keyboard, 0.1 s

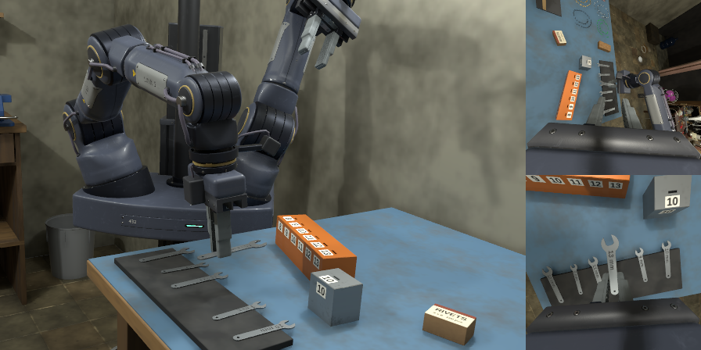R -45 300 777, 11 99 4, 45 -1 -89, 14. L 87 13 949, -28 72 -63, -77 -56 -30, 30. Camera 383, 1 23 97, 100 -6 0

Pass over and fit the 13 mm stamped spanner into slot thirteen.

R> d6 r19 w9 i2 e1 l4 x14 L> a1 f1 s2
